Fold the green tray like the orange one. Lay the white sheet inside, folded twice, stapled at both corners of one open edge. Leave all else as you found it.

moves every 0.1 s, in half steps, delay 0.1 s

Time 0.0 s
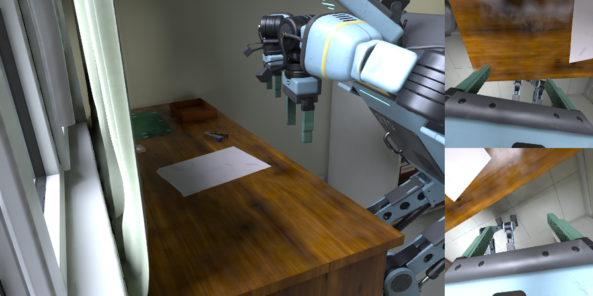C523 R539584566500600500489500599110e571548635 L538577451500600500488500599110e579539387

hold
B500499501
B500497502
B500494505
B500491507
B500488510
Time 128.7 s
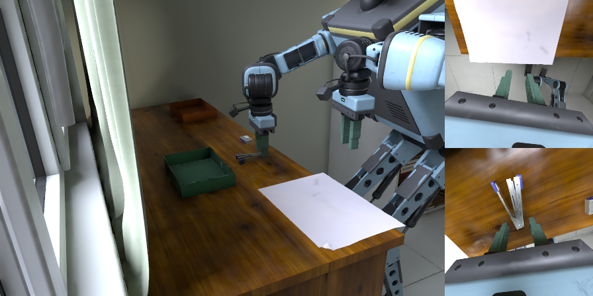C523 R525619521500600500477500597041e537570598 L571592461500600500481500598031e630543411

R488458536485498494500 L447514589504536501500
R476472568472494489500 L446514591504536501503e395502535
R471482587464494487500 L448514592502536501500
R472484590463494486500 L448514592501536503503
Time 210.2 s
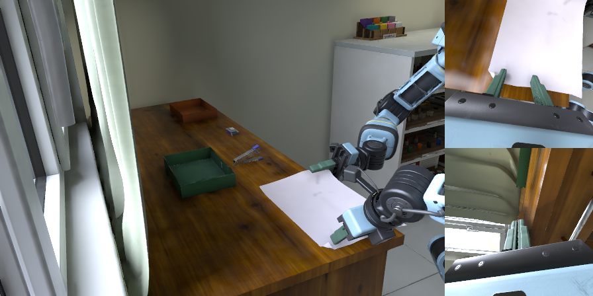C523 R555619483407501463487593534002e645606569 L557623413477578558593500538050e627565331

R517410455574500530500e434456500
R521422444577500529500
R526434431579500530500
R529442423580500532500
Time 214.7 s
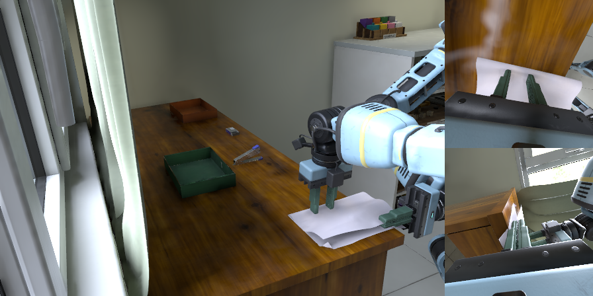C523 R580620420407498463502400501002e610590509 L551624441499600505592500538033e594561371

L498510499494500498500
L498498499
L498488499500500500540
L495486507500500500540
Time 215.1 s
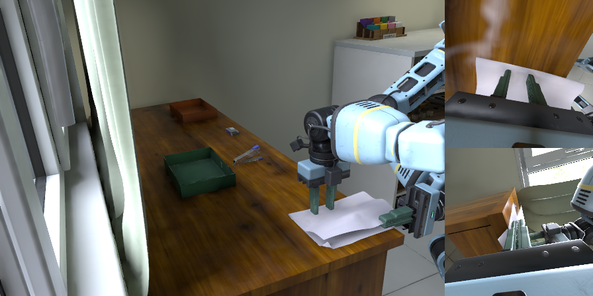C523 R580620420407498463502400501002e610590509 L551624441500600500593500538034e592560376

L493494512500500500540
L494500515500500500540
L495500513500500500540
L495500509
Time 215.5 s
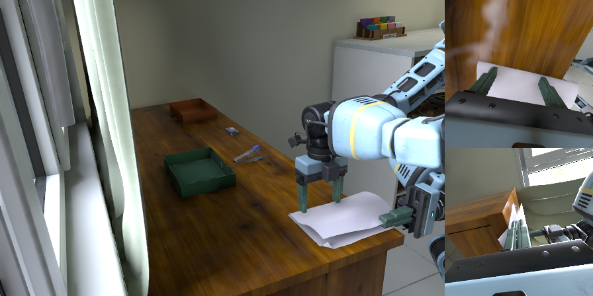C523 R580620420407498463502400501002e610590509 L550622444500600500593500538092e592559378

L497502503
L500514500
L500524500
L498520499
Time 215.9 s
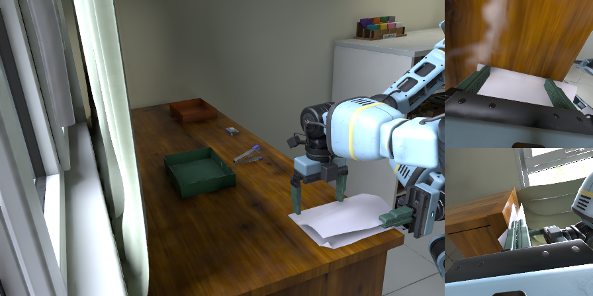C523 R580620420407498463502400501002e610590509 L550624444500600500592500538110e591560379

hold
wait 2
R500500500501498496512
R506490502
R535490515e497498507
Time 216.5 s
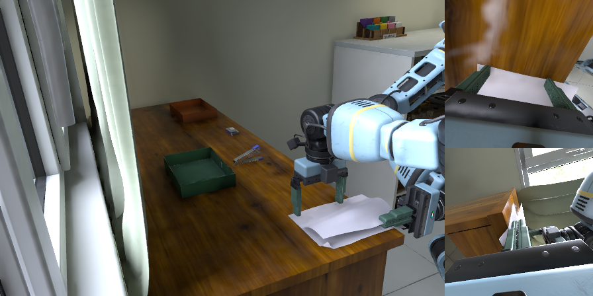C523 R580620420407499463501400500005e610590509 L550624444500600499592501538110e591561379

R567496527e505510510
R582496533e512522513
R576496535494502498506e526542527 L502510501503504499500
R544492542468502488500 L509510505503526499500e501498496
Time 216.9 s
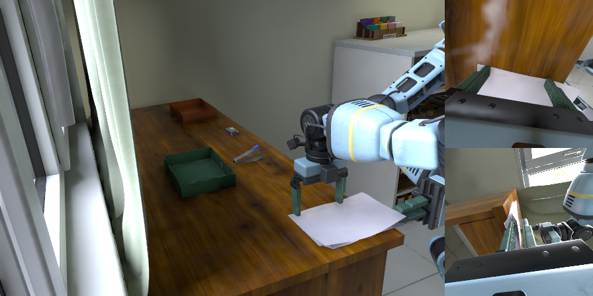C523 R592618425407500462500400500014e610591511 L550624444500600499592501538110e591561379

R509490550442500478506 L519510512501548498500e499496502
R491486552429500473500 L524510516501558498500e499498504
R490486554428500470506 L524510516501560498500
R491486552426500470500 L525510514501560498500
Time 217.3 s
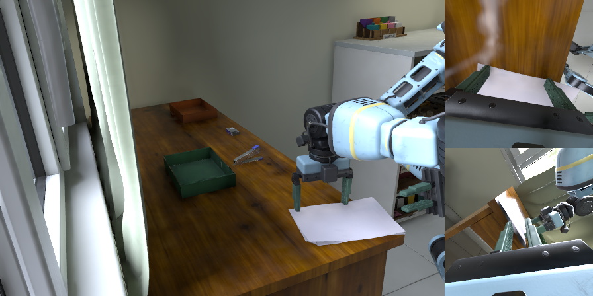C523 R597616435407500463486407534026e614598523 L552624446500600500599500511110e591559379

R490488554427500472506 L525508514500560500500
R488488553427500472500e521510568 L527508514500562500500
R489486551427500472506e520504565 L525508514500562500500
R491486552428500470500e525504565 L523508513500560500500
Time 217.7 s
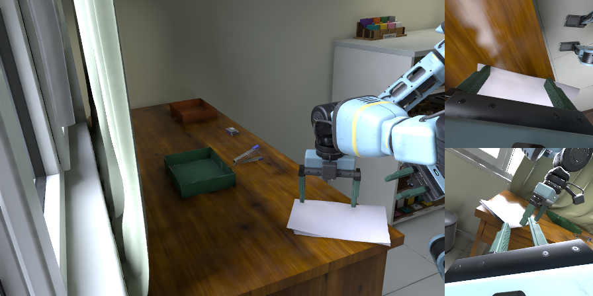C523 R594613447407500463469442576038e619601539 L557624450500600500595500468110e591559380

R491486552428500470506e531502565 L523508513500560500500
R491488552427500472500e532500563 L523508513500560500500
R488488553425500472500e532496563 L523508513500560500500
R479492554418500467500e533494564 L523508513500560500500
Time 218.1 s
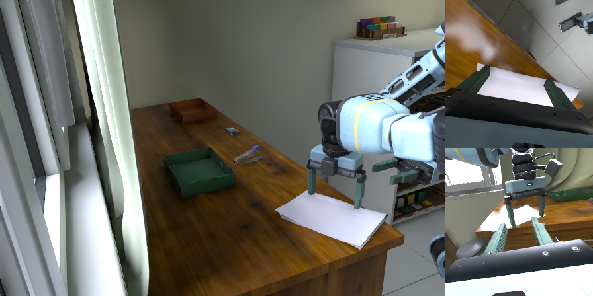C523 R593610458407500463463497593050e625602553 L562624453500600500572500431110e591558381

R471498555413500465500e538490564 L525508514501558498500
R466500556409500463500e539488562 L523508513501542498500
R465502557409500463500e537486559 L523504513501524498500
R465500557407500463500e537484555 L515474510
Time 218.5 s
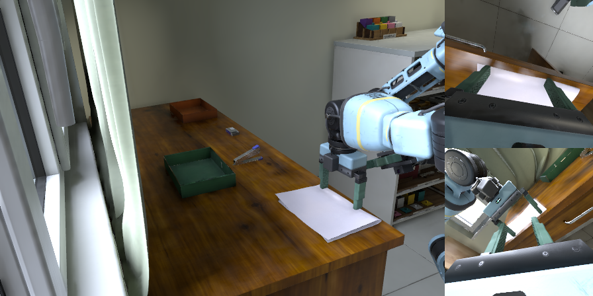C523 R587609469407500462470560574050e633600567 L566624455500600500542500409110e590558382

R463500557407500463500e537482550 L504446500502496501490
R464498555407500463500e536480546 L489448472504466500490
R466500556409500463500e536482541 L479474447508434495474
R466500556409500463500e535482537 L473488436511418493500
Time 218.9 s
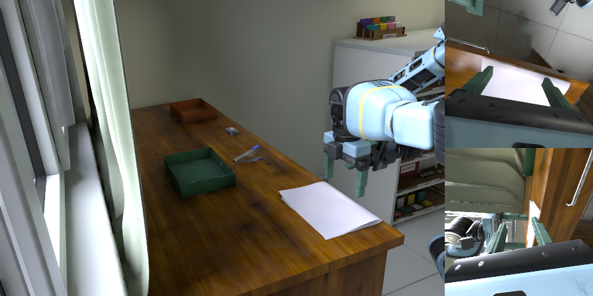C523 R579609482407500462493598518050e641596578 L567616455500600501547501412100e590554380

R467502552415500465500e533484532 L471492436511416493462
R481500533444500479500e519490518 L471488436512416496500
R493500512 L471490436512416496475
L469488435511416493500e528494442
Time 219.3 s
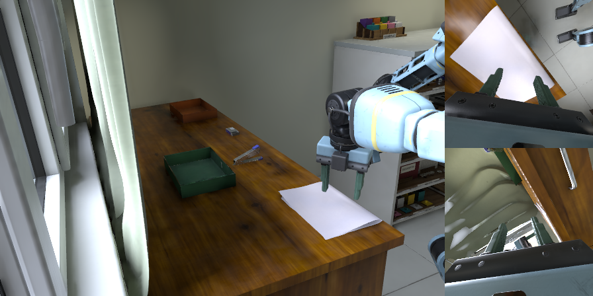C523 R573610492407500462515591462050e647592585 L561614441500599511589505455061e595555365

L469488435511416493481
R500502500 L469488435510416495500
L471492440510422495500
L483494461506452496500
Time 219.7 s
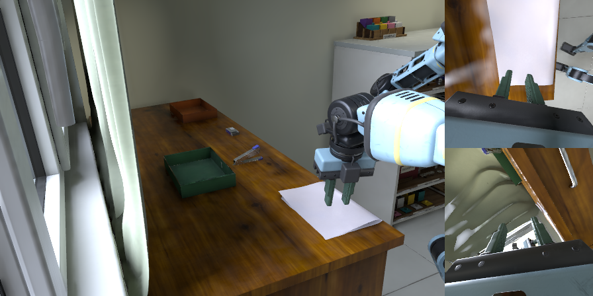C523 R573609492407500462516591461050e647592585 L555611427495598518599502517028e602554353

L494498487503482499500
L500500500
hold
L501508498
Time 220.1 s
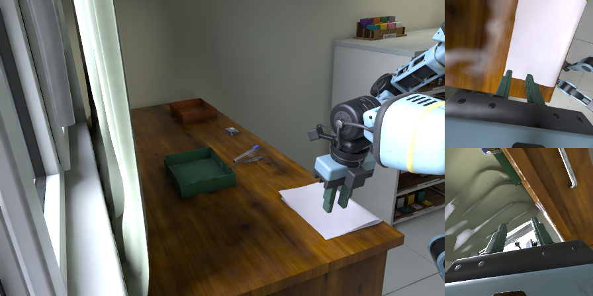C523 R573610492407500462515591461050e647592585 L553610422492598520592500538028e604555349

L500544496
L499578491500502500500e504526501
R500500500 L500568494
L499534497
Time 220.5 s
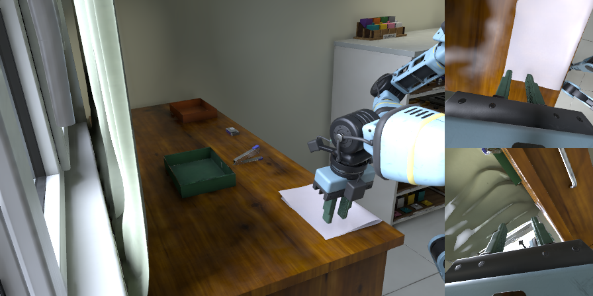C523 R573610492407500462516591461050e647592585 L553619421492598519593500537028e605558349

L500516500
L502512501502500501500
L511508506509500504500
L520506514521500508500
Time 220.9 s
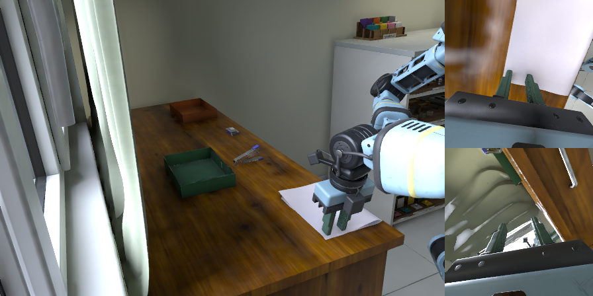C523 R573609492407500462515591461050e647592585 L552624420492598520593500537028e605560349

L524506520534500513500
L524506520541500516500
L527504519543500516500
L526504516541498516500
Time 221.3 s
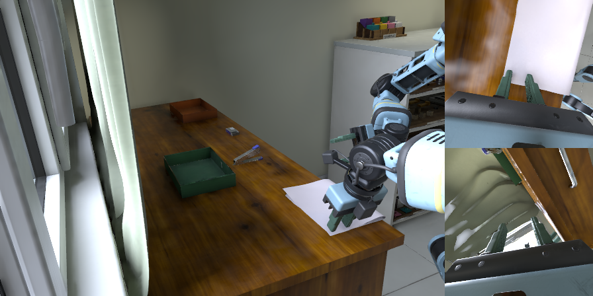C523 R573609492407500462515591461050e647592585 L556623424483590541593501537028e613563341

L517506511527498508500
L509506505510500502500
hold
hold
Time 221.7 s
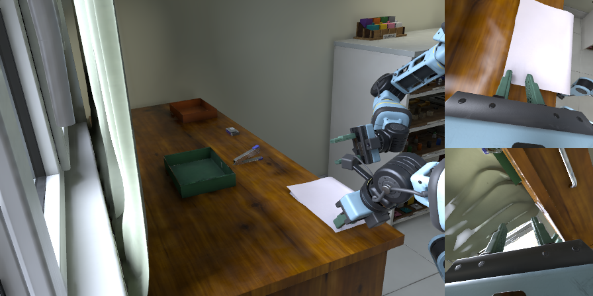C523 R573609492407500462515591461050e647592585 L559623426476579557592500538028e621566335

R500524477539500515500
R503548454580502531500
R502558443598502540500e460532446
R497554445593500537500e459524446
